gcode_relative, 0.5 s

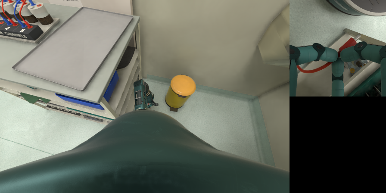R 404 -3 451, -35 14 -93, -16 96 21, 5, tips 0 -9 137, 12 7 134, -9 5 137. Base. Head 0 63. Camera 93 0 1263, 45 0 -89, 0 -100 0

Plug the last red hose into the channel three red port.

G91 G1 X-0.4 Y0.0 Z22.5 A0.0 B0.0 C0.0 S0.0
